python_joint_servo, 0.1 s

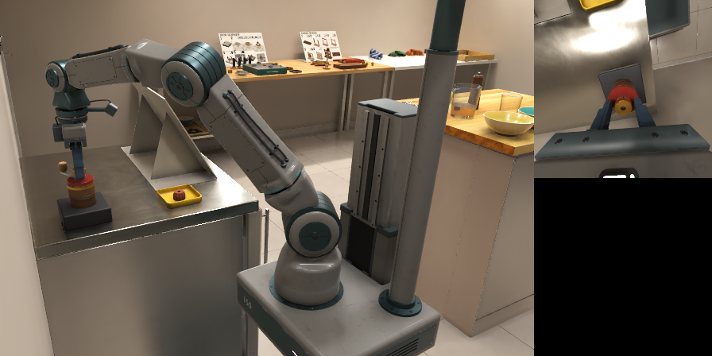R joints 29 33 -34 75 19 77 128, 423 -442 132, 0 -1 -100, 19 98 -1, 39. Torso joints 446. Base. Camera 613 666 552, -51 -77 -38, -84 54 3
arm.servo_j([0.512, 0.583, -0.601, 1.303, 0.323, 1.345, 2.228])
arm.gripper.move(0.039)
torso.move(0.446)
base.move(0.000, 0.000, 0.000)

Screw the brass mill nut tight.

arm.servo_j([0.571, 0.564, -0.501, 1.303, 0.268, 1.333, 1.794])
